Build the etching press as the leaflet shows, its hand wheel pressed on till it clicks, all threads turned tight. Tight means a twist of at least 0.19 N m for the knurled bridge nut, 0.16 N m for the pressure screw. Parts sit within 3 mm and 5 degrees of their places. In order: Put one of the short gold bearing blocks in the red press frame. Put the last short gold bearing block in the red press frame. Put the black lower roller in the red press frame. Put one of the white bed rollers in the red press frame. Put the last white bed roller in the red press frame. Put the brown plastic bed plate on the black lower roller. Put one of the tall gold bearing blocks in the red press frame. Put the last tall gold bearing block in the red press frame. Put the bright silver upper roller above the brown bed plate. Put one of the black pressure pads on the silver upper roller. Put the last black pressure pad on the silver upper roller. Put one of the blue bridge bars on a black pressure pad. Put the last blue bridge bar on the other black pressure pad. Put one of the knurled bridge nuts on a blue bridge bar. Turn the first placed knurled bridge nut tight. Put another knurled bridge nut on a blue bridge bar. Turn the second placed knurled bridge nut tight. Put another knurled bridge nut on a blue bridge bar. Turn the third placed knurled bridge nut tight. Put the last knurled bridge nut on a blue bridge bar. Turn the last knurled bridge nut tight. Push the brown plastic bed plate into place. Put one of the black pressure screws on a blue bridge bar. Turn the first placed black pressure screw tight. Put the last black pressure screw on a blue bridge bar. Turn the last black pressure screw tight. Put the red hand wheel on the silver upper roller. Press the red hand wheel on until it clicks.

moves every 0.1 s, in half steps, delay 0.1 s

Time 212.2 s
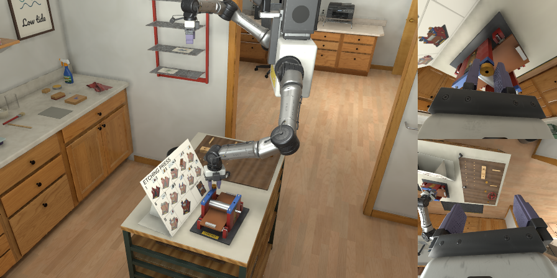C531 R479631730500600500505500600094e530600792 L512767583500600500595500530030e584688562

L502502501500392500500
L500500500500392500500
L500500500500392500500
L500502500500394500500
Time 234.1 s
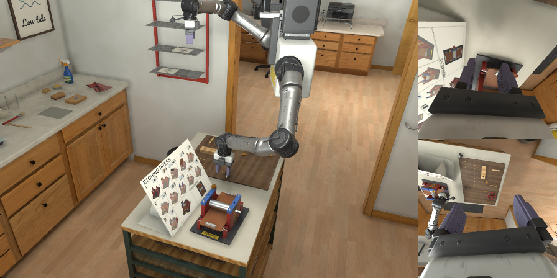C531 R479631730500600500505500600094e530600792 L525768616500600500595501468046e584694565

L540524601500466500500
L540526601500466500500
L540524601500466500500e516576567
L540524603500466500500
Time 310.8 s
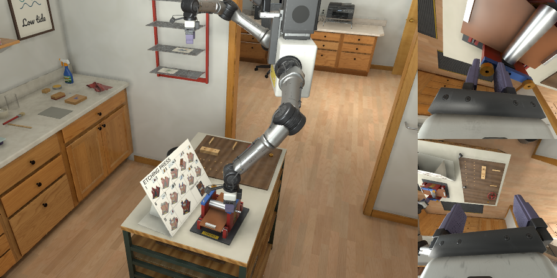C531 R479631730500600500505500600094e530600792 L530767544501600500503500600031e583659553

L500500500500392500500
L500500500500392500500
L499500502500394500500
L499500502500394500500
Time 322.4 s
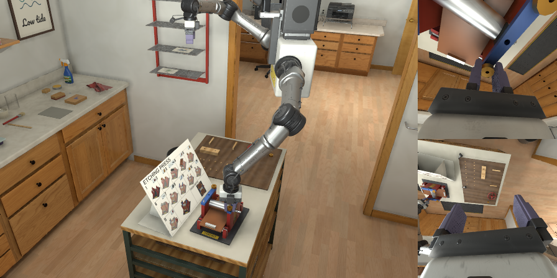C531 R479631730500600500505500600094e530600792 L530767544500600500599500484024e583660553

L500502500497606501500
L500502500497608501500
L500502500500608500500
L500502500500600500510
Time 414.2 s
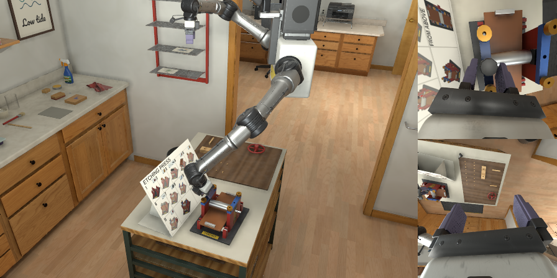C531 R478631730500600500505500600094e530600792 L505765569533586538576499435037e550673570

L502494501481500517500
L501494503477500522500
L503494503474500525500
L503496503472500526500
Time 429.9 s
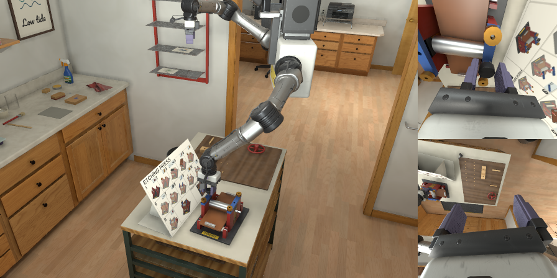C531 R478631730500600500505500600094e530600792 L506764570500600500406500534035e563660559

L500500500500386500500
L498500499500386500500
L503500499500394500500e503498499
L500500500500432500500
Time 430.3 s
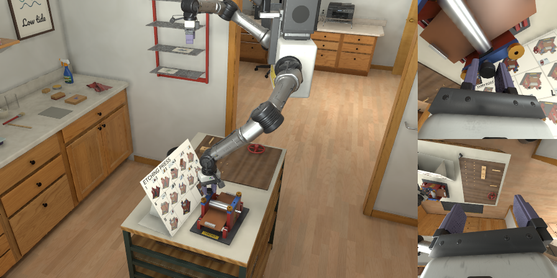C531 R479631730500600500505500600094e530600792 L506765570501600500411500454035e563661559

hold
hold
L503500499500500500466
hold
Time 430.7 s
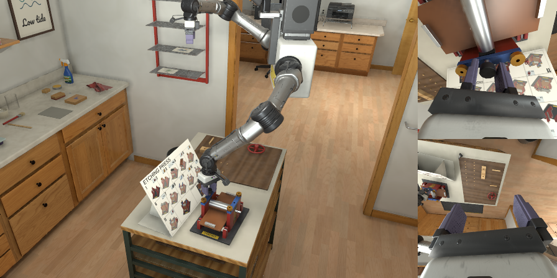C531 R479631730500600500505500600094e530600792 L506765570501600500422500437035e563661559

L500500500
hold
L499500502500508500500
L499500502500548500500
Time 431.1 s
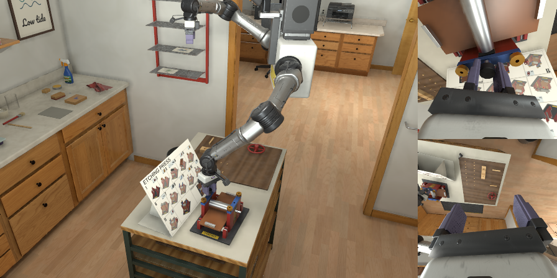C531 R479631730500600500505500600094e530600792 L506764570500600500422500437028e563661559

L499500502500590500500
L499500502500610500500e497496501
L499500502500612500500
L499500502500614500500
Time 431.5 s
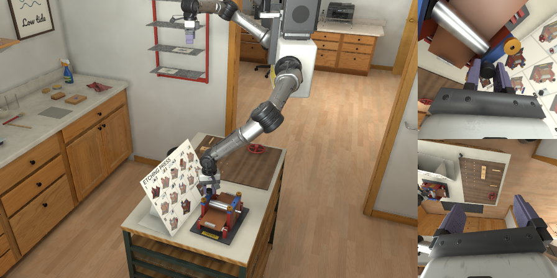C531 R479631730500600500505500600094e530600792 L506764570501600500400501496028e563661559

L499500502500614500500
L499500502500614500500e500496500
L499500502500614500500
L499500502500614500500
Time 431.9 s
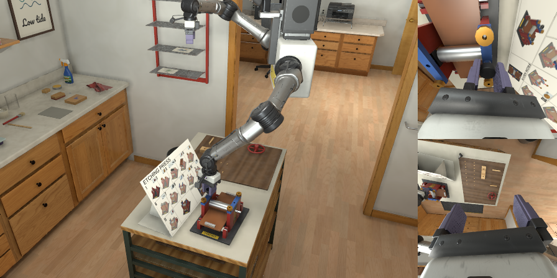C531 R478631730500600500505500600094e530600792 L506765570501600500430501571028e563661559

L499500502500614500500e500498500
L499500502500616500500
L499500502500614500500
L499500502500614500500e497496501
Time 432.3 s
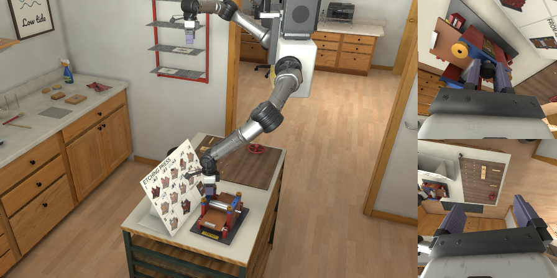C531 R479631730500600500505500600094e530600792 L506765570501600500506500600028e563660559

L499500502500614500500
L499500502500614500500
L499500502500614500500
L499500502500614500500e500496500
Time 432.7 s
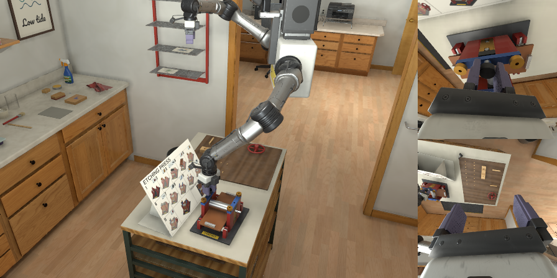C531 R479631730500600500505500600094e530600792 L506765570501600500578500563028e562660560

L499500502500614500500
L499500502500614500500
L499500502500614500500e500498500
L499500502500614500500
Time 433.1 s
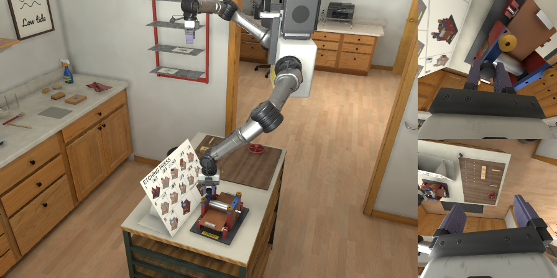C531 R479631730500600500505500600094e530600792 L506765570501600500599499484028e562660560

L499500502500614500500
L499500502500614500500e500498500
L499500502500614500500
L499500502500614500500
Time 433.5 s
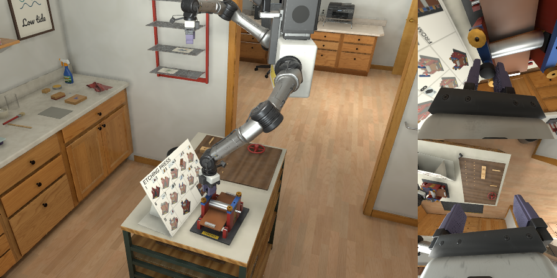C531 R479631730500600500505500600094e530600792 L506765570500600500554499416028e562660560

L499500502500606500510e500498500
L499500502500568500507
L499500502500526500500
hold
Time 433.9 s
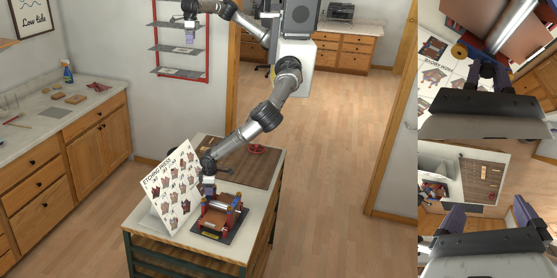C531 R479631730500600500505500600094e530600792 L506765570500600500496500400034e562660560

hold
hold
hold
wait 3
L500500500500454500500
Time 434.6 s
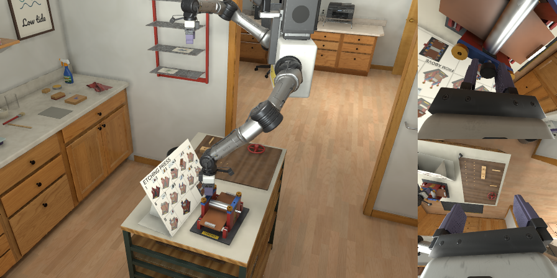C531 R479631730500600500505500600094e530600792 L506765570500600500496500400035e562660560

L500500500500408500500
L501500498500386500500e500498500
L501500498500386500500
L500500500499386502500
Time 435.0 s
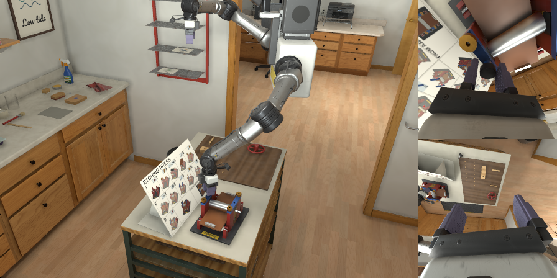C531 R479631730500600500505500600094e530600792 L507765570501600500548499412035e562660560

L502502501500386500500e500498500
L500500500502386501500
L497498501500386500500
L502500501500386500500e500498500
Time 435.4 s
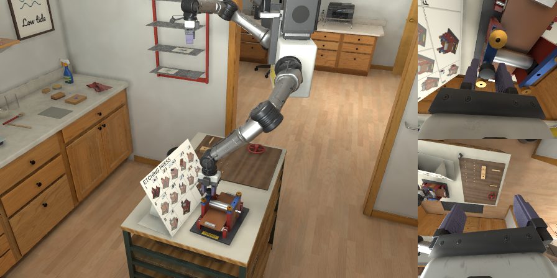C531 R478631731500600500505500600094e530600792 L506765570500600500597500476035e562660560

L500500500500386500500
L498500499500386500500
L500500500500386500500
L502500501500386500500e500498500
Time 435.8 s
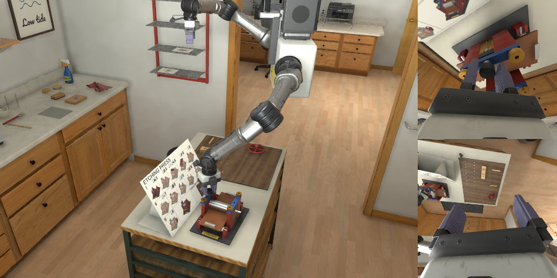C531 R478631730500600500505500600094e530600792 L506765570500600499583500556035e562660560

L500500500500388500500
L497500501500386500500
L500500500500386500500e500500500
L501500498500386500500
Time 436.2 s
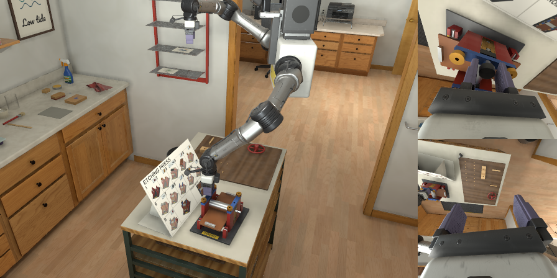C531 R478631730500600500505500600094e530600792 L506765570501600499514501599035e562661560

L500500500500386500500
L502500501500386500500e500498500
L500500500499386502500
L498500499499388502500
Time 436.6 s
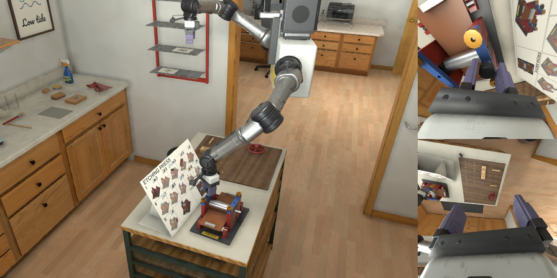C531 R479631731500600500505500600094e530600792 L507765570501600499436501576035e562661560

L502500501502386501500
L502500501502386501500e503498499
L500500500500386500500
L497500501500386500500
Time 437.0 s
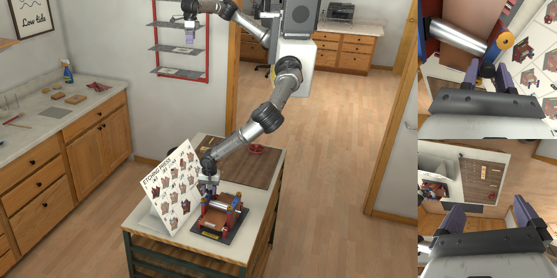C531 R479631730500600500505500600094e530600792 L507765570501600500400501504035e563661559

L500500500500394500500e500498500
L501500498500432500500
hold
hold
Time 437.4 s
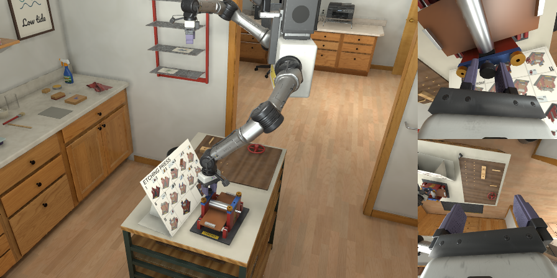C531 R478631730500600500505500600094e530600792 L506765570500600500421500438035e563661559

L502500501500500500465
hold
L500500500
hold
hold
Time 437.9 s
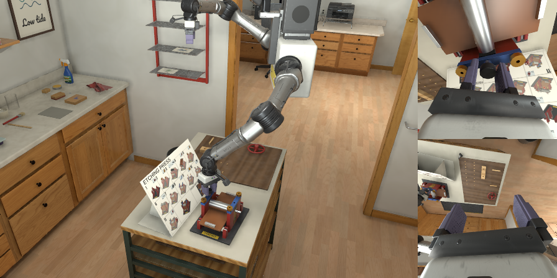C531 R479631730500600500505500600094e530600792 L507765570500600500423500437032e563661559

hold
L499500502500508500500
L499500502500544500500
L499500502500582500500
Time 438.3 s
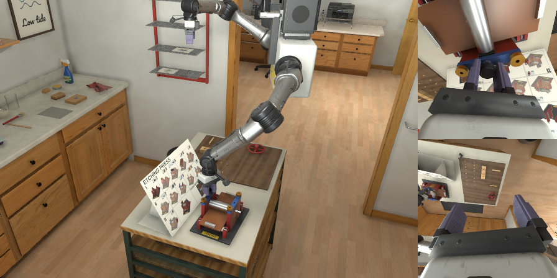C531 R478631730500600500505500600094e530600792 L506765570500600500421500438028e563661559

L499500502500602500500
L500500500500606500500e493496502
L500500500500608500500
L499500502500608500500
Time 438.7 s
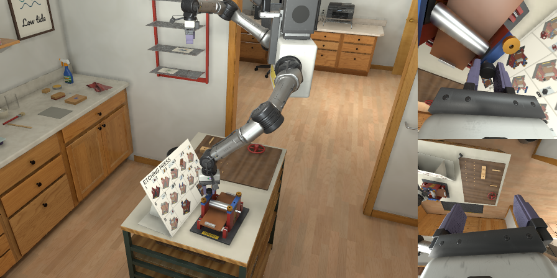C531 R479631730500600500505500600094e530600792 L506765570501600500400501501028e563661559

L499500502500606500500
L499500502500606500500
L499500502500606500500e500496500
L499500502500606500500
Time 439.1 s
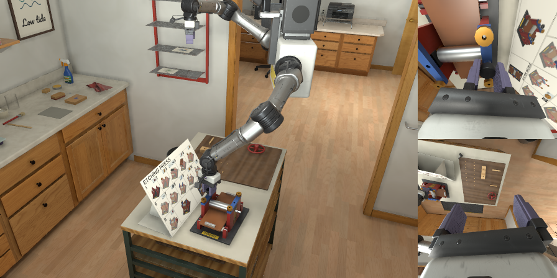C531 R479631730500600500505500600094e530600792 L506765570501600500430501571028e563661559

L499500502500606500500
L499500502500606500500e500498500
L499500502500606500500
L499500502500608500500
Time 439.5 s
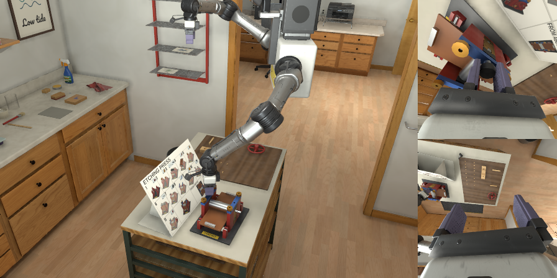C531 R479631730500600500505500600094e530600792 L506765570501600500500500600028e562661560

L499500502500606500500e497496501
L499500502500606500500
L499500502500606500500
L499500502500608500500
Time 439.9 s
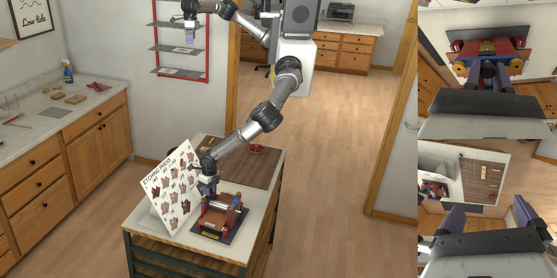C531 R479631730500600500505500600094e530600792 L506765570501600500570500571028e562660560

L499500502500606500500e500496500
L499500502500606500500
L499500502500606500500
L499500502500606500500e500498500
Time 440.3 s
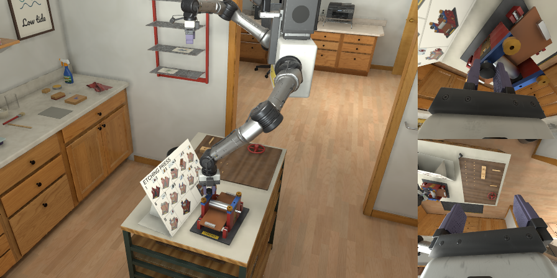C531 R479631730500600500505500600094e530600792 L506765570501600499600499501028e562660560

L499500502500608500500
L499500502500602500500
L500502500499566502500
hold
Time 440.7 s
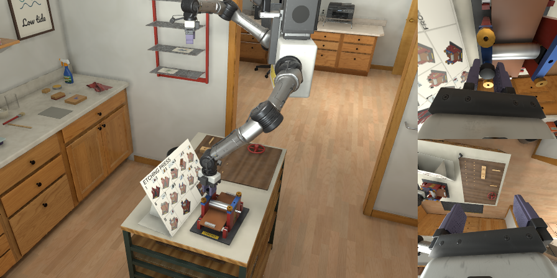C531 R479631730500600500505500600094e530600792 L507765570501600500574499433029e562660560

L499502502500508500500
hold
hold
L499500502500528500500
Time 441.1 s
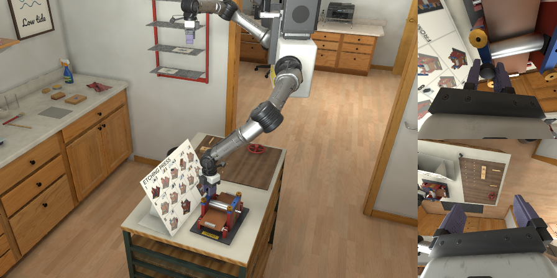C531 R479631730500600500505500600094e530600792 L507765570500600499566499425028e562660560

L499500502500552500500e493496502
L498500499500542500500
hold
hold
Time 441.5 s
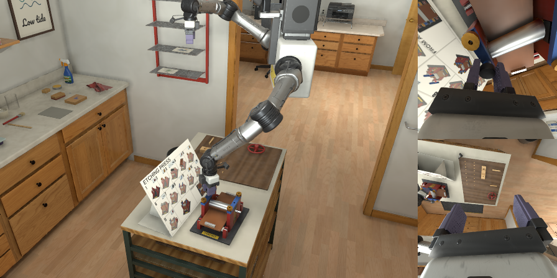C531 R479631730500600500505500600094e530600792 L507765570500600499547499412029e562660560

hold
L499502502502502501511
hold
hold
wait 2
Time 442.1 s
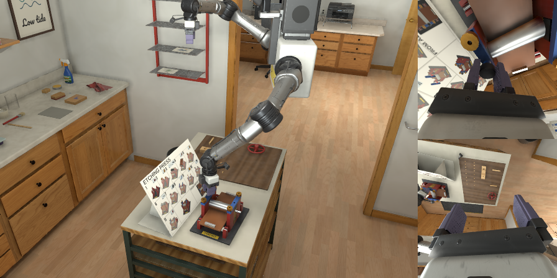C531 R479631730500600500505500600094e530600792 L507765570500600500546500411030e562660560

L501500498
hold
hold
hold
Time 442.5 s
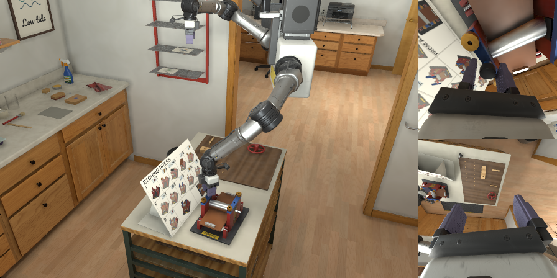C531 R479631730500600500505500600094e530600792 L506765570500600500545500411039e562660560

L501480503
L502460511497496501500
L506446538493486502500
L511442570490476503500
